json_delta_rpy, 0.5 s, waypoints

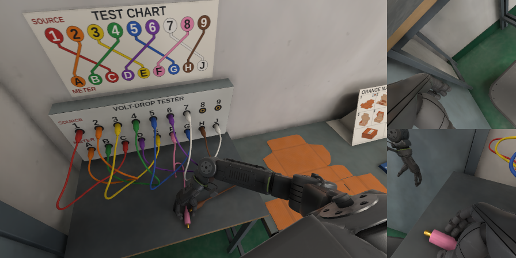R 338 -112 878, -45 14 -88, 31 95 -1, 29, tips 12 19 105, 20 60 105, 5 60 105, -8 34 55, -18 33 50. L 123 222 793, -34 6 -94, -94 4 34, 81, tips 13 10 103, 18 -89 104, 3 -90 105, -11 -90 102, -24 -88 86. Base. Head -26 47. Camera 123 -35 1574, 61 -30 -73, -43 -90 0

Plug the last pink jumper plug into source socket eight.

{"right": {"position": {"x": -1.5, "y": 1.1, "z": -2.6}, "rotation": {"roll": 0.0, "pitch": -0.1, "yaw": 0.0}, "grip": 0.18, "thumb": {"thumb_x": 0.0, "thumb_y": 6.0, "thumb_z": 0.0}, "index": {"index_x": 0.0, "index_y": -9.8, "index_z": 0.0}, "middle": {"middle_x": 0.1, "middle_y": -9.6, "middle_z": 0.4}, "little": {"little_x": -0.3, "little_y": 0.0, "little_z": -0.5}}, "left": {"position": {"x": 0.1, "y": -0.1, "z": 0.0}, "rotation": {"roll": 0.0, "pitch": 0.1, "yaw": 0.0}, "thumb": {"thumb_x": 0.1, "thumb_y": 0.0, "thumb_z": 0.0}}, "base": {"forward": -0.1, "left": 0.0, "turn_left": 0.0}}
